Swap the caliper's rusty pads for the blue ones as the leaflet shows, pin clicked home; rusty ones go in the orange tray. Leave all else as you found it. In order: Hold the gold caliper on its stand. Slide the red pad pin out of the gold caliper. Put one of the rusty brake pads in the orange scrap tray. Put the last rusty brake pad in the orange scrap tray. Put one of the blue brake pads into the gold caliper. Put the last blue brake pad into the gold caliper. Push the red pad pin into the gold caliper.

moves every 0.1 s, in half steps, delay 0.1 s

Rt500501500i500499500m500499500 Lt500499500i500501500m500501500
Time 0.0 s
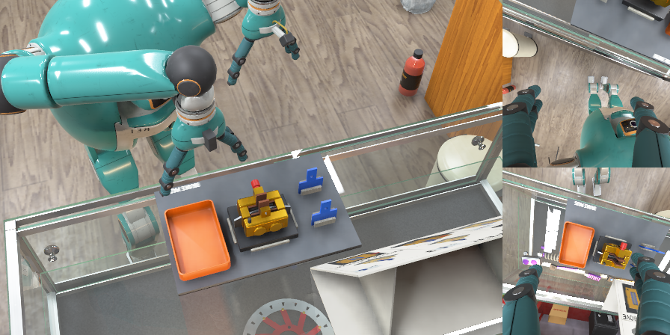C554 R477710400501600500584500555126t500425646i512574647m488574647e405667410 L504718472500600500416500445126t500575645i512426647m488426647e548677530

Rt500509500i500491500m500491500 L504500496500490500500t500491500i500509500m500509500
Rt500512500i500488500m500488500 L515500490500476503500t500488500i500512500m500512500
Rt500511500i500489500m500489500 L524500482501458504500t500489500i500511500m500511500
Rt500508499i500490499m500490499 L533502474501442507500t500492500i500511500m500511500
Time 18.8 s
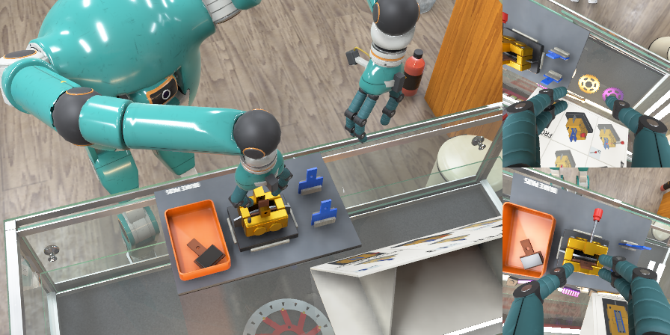C554 R502732401503598519582486555033t500475645i512525646m488524647e429686410 L556719432497598481579514560056t500537646i512464647m488464647e546676516

R499526499t500504500i500495500m500495500
R500514500t500504500i500496500m500495500
Rt500504500i500495500m500495500
R500500500t500504500i500495500m500498500
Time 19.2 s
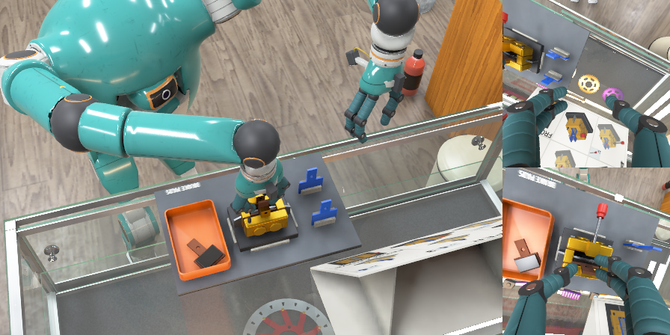C554 R502736401503598519582486555022t500480645i512519646m488519647e428688408 L556719432497598481579514560056t500537646i512464647m488464647e546676516

Rt500504500i500495500m500500499
Rt500504500i500495500
Rt500504500i500495500
Rt500504500i500496500
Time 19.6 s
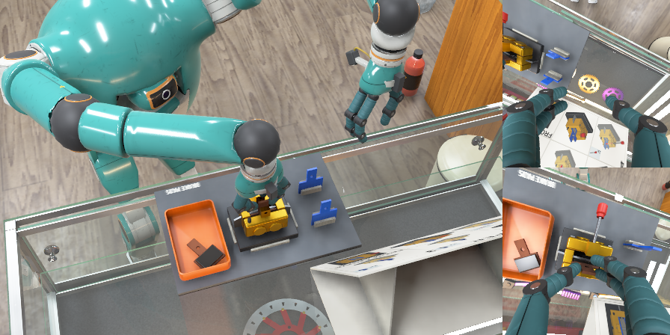C554 R502736401503598519582486555015t500484645i512514646m488519646e428688408 L556719432497598481579514560056t500537646i512464647m488464647e546676516

Rt500502499i500498499m500498499
Rt500509496i500494497m500491498
Rt500516492i500488494m500485495
Rt500518491i500487494m500484494
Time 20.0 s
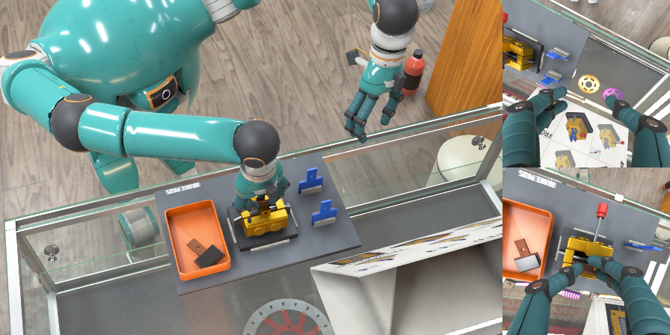C554 R502736401503598519582486555009t500488644i512509645m488519646e428688408 L556719432497598481579514560056t500537646i512464647m488464647e546676516

Rm500482494
R500496500t500515493m500481493
R499484501i500497499
R500468503m500479492
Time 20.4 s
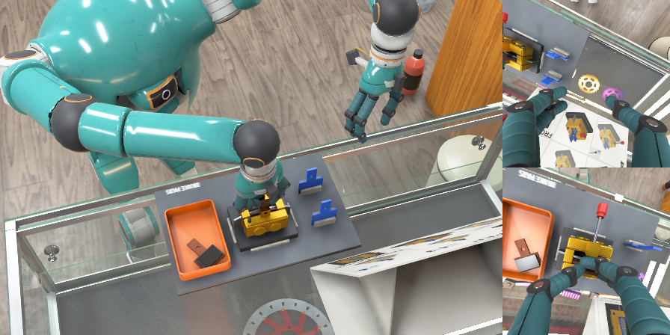C554 R502736401503598519582486555002t500491643i512500641m488520647e428688408 L556719432497598481579514560056t500537646i512464647m488464647e546676516

R500452503
R497444500
R486446496
R471456491
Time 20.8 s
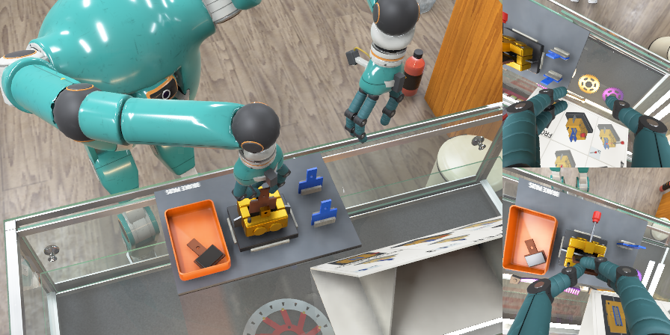C554 R501725401504598519582486555002t500491643i512500641m488520647e430685411 L556719432497598481579514560056t500537646i512464647m488464647e546676516

R447472483
R426490475497502500500
R421510463491502502500e413478465
R427526455484502503500
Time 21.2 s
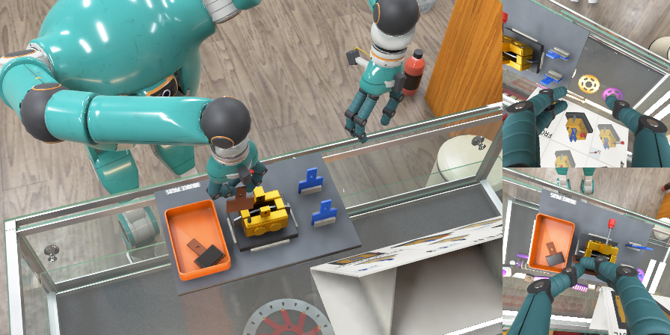C554 R489721397504598517583487555002t500491643i512500641m488520647e419680407 L556719432497598481579514560056t500537646i512464647m488464647e546676516

R436536452480502505500
R446536454480502505500
R458530462484500503500
R472520474489500502500
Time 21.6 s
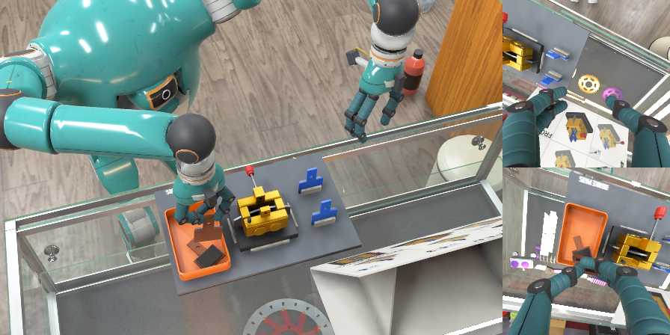C554 R475729387501600504584497555002t500491643i512500641m488520647e404678401 L556719432497598481579514560056t500537646i512464647m488464647e546676516

R487512488
Rt500514494i500497499m500478491
hold
hold
